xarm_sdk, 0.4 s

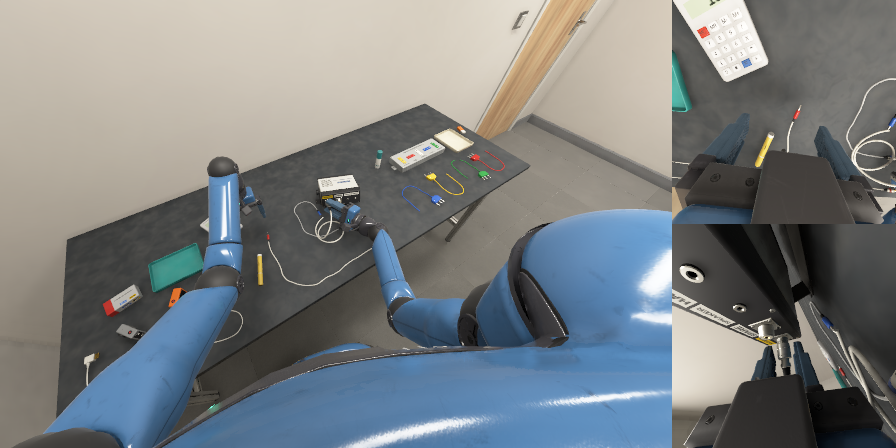R 655 -168 81, 80 60 -2, -22 26 -94, 28. L 653 133 123, 0 0 -100, 14 -99 0, 94. Camera 99 -22 771, 55 -17 -82, -30 -95 0
right.set_servo_cartesian([655.0, -168.0, 81.0, -91.2, 20.1, -53.7])
right.set_gripper_position(251)
left.set_servo_cartesian([652.6, 133.5, 123.2, -179.9, 0.1, 8.0])
left.set_gripper_position(850)

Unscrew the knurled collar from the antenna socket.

right.set_servo_cartesian([655.2, -168.2, 81.1, -90.8, 20.4, -53.6])
right.set_gripper_position(0)
left.set_servo_cartesian([652.5, 133.5, 123.2, -179.9, 0.1, 8.0])
